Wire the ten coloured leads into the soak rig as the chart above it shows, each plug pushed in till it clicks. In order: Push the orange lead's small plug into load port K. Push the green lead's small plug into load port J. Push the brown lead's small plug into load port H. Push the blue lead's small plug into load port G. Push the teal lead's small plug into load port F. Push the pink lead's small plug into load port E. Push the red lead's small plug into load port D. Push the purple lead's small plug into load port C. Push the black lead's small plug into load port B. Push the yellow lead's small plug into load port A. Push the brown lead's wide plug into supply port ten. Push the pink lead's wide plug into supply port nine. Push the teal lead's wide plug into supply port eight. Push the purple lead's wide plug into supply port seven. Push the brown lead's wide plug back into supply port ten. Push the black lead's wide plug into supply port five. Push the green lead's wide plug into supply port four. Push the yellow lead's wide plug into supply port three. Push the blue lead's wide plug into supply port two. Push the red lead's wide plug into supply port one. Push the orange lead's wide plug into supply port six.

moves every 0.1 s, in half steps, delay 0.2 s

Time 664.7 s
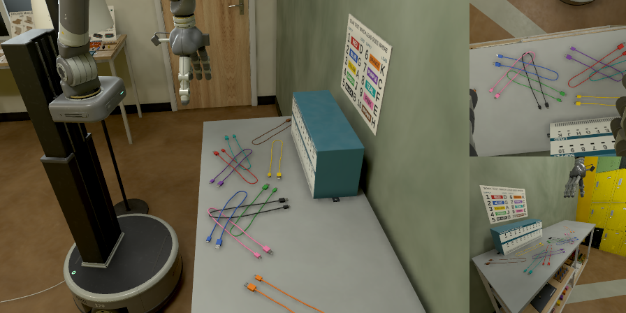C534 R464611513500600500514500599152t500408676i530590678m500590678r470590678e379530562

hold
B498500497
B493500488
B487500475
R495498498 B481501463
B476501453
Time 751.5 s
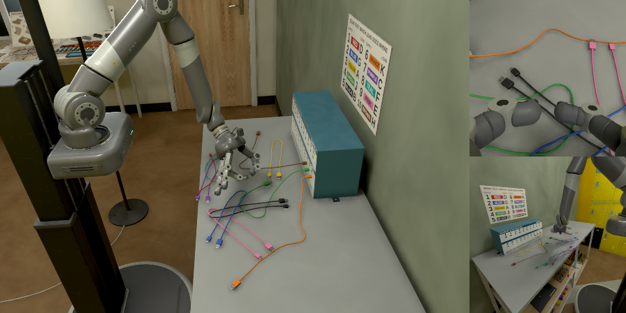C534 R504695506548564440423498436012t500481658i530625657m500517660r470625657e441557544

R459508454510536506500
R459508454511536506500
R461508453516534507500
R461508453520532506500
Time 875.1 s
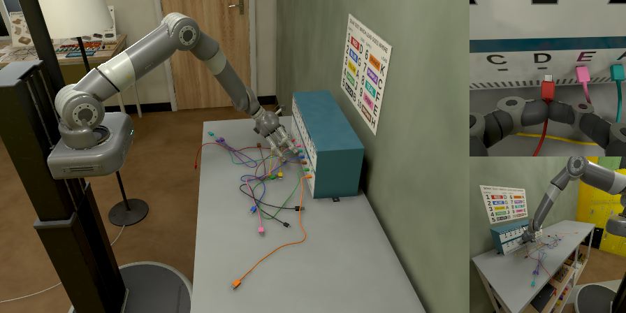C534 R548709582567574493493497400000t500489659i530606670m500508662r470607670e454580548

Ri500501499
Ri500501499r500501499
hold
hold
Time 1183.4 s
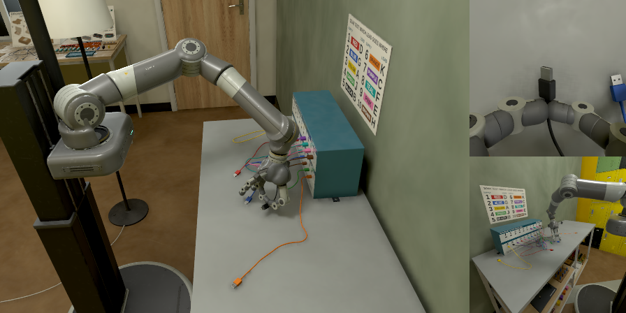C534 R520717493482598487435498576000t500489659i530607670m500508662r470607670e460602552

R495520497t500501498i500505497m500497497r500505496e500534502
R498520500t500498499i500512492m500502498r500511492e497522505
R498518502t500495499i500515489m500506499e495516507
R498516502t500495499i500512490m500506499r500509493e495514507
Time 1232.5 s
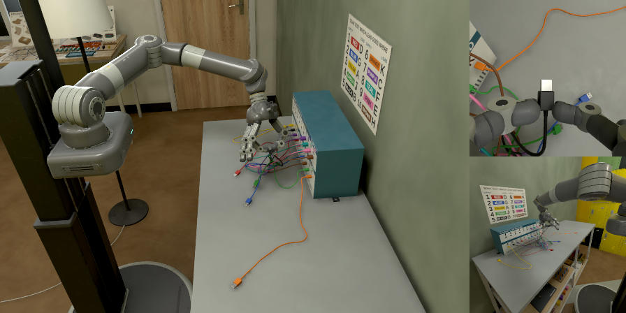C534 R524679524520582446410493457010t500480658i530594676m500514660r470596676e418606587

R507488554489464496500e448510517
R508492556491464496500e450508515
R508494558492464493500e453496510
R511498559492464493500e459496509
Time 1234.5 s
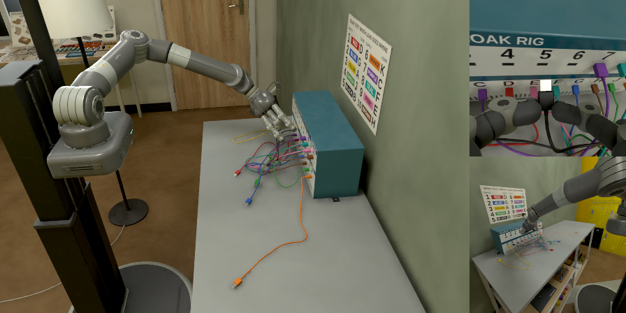C534 R544683573570567476487480403009t500481658i530594676m500514661r470595677e403602591

hold
hold
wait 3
R502502500
R508504500502502502500t500508495m500488493
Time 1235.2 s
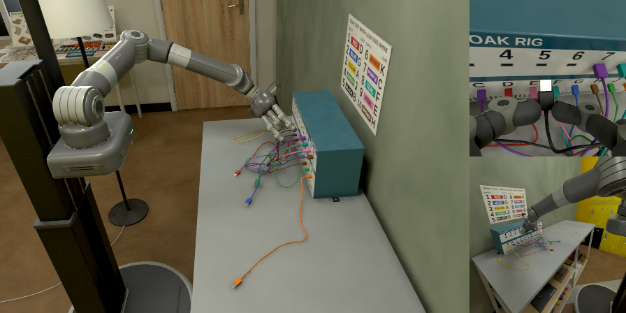C534 R545683572570567476487480403009t500481658i530594676m500514661r470595677e403602591

R515508501503506505500m500489494
R516510501503506505500t500507496
R516510501503506505500m500490495
R516510501503506505500
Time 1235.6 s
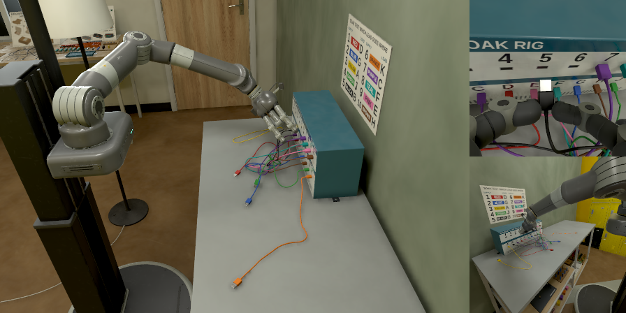C534 R547684572568569475484481403009t500481658i530594676m500514661r470595677e406603591

R516508501503506505500t500507497m500489494
R510506500
hold
R500498498500500500500
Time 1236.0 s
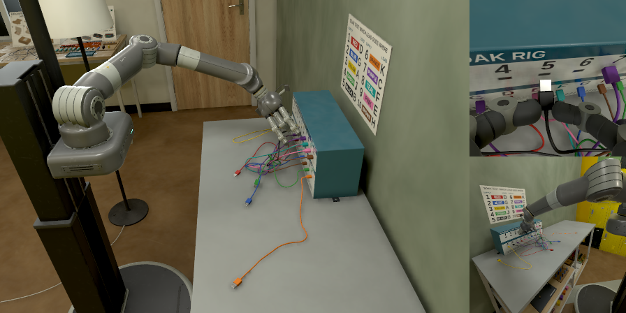C534 R550686573564572474481482404009t500481658i530594676m500514661r470595677e411606590

hold
hold
hold
R500500500
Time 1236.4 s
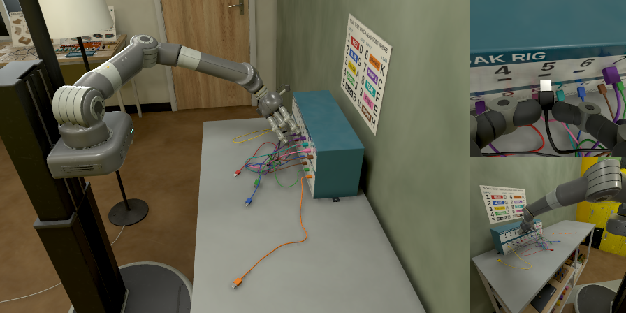C534 R550686573564573474481482404009t500481659i530594676m500514661r470595677e412607589

hold
R502500500
R506500499502498502500
R508500498
R508500498502498502500
hold
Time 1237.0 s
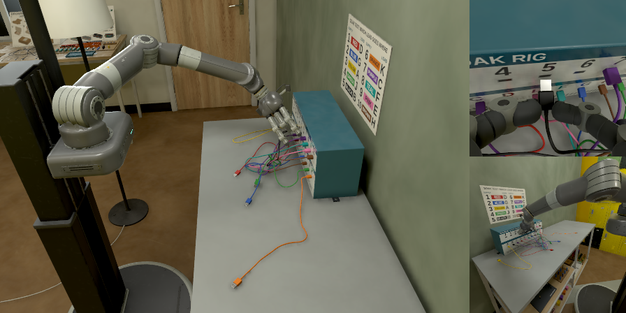C534 R551687573563573475481483403009t500481659i530594676m500514661r470595677e413606589

R502498502
hold
hold
hold
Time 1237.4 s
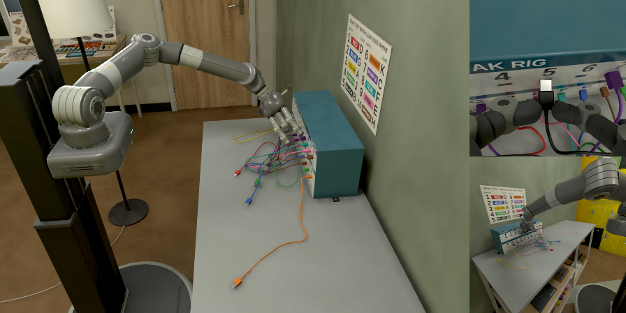C534 R552686573563574476482484403009t500482659i530594676m500514661r470595677e414605588

hold
R502498500502498508500
R504496499503498514500
R506496499501500516500
R506494501501500516500
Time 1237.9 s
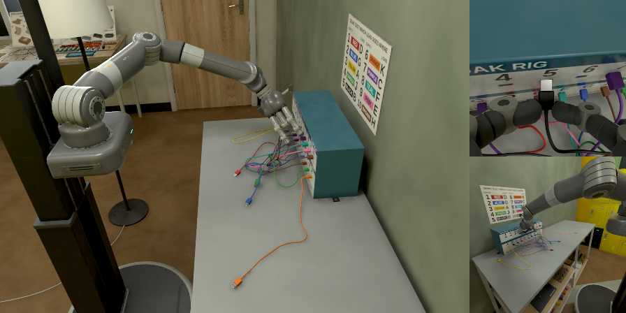C534 R552686573560576477483484403009t500482659i530594676m500514661r470595677e415603588

R508494500501502516500
R508494498501502514500
hold
R504498499
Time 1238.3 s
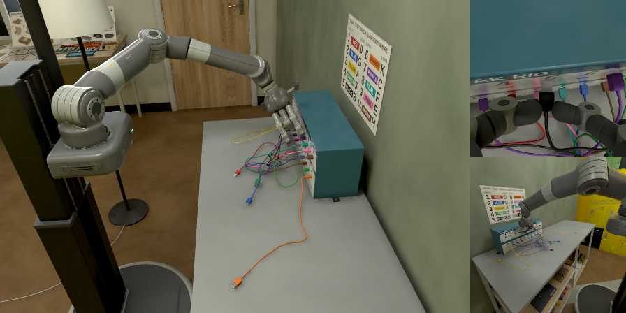C534 R552686573551583477484483403009t500482659i530594676m500514661r470595677e422600584

hold
hold
hold
hold
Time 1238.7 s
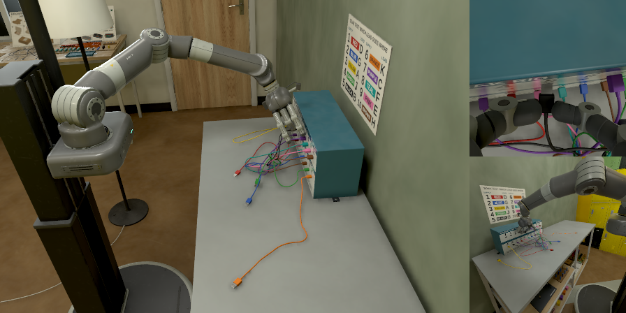C534 R553685573549584477484482403009t500482659i530594676m500514661r470595677e424600583

hold
R502500498506498499500
R502500498510496500500
R501500496512494499500
R499500496512494499500
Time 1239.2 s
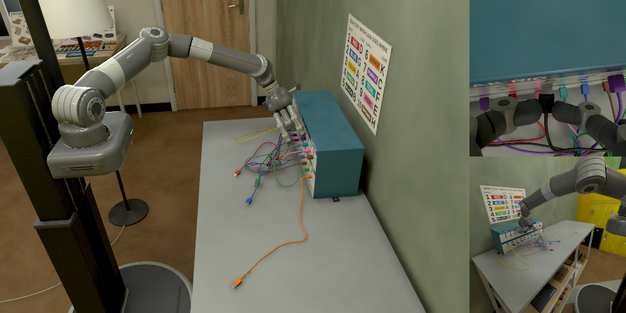C534 R553685573549585480485485402009t500482659i530594676m500514661r470595677e424598583

hold
hold
R500502500502500500500
hold
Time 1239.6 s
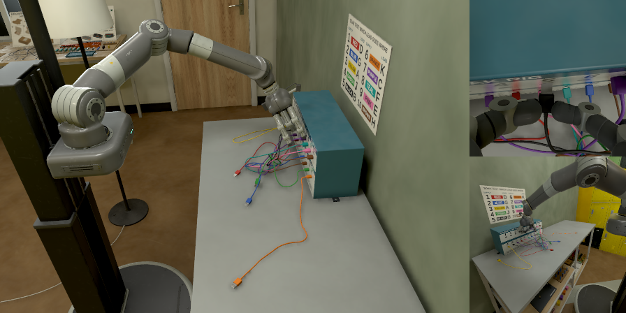C534 R553685572550585487488491401009t500482659i530594676m500514661r470595676e425592581

hold
hold
hold
hold
hold
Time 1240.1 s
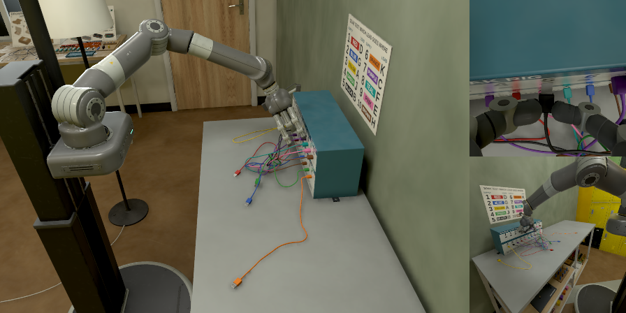C534 R553686572550585487488492401009t500482659i530594676m500514661r470595676e425592580

hold
R498500500498500492500t500506496m500490495
R498500500499500484500t500506497m500491496
R496498501498498480500t500505497
R498498500498498480500
R498500500498498480500m500492496
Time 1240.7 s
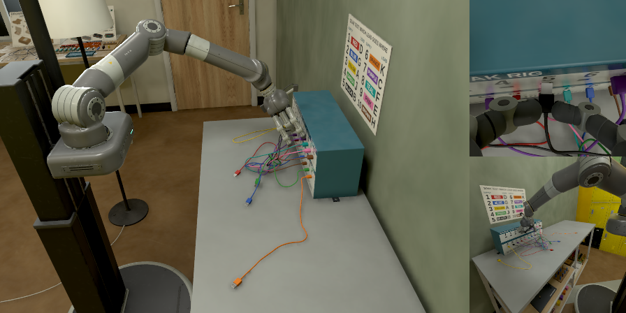C534 R552685572557581487488492401009t500482659i530594676m500514661r470595676e422592582

R498500500498498482500
R498500500499500488500
hold
R502500498
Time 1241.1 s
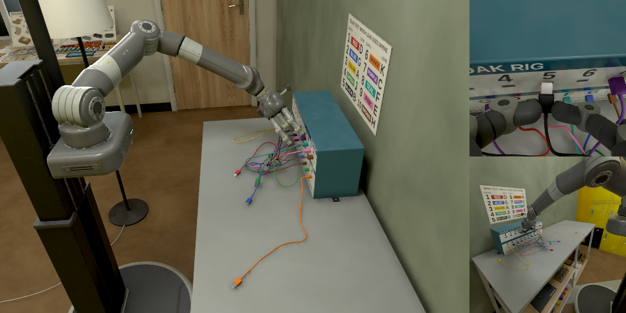C534 R552685573568573486489492401009t500482659i530594676m500514661r470595676e416593585

hold
hold
hold
hold
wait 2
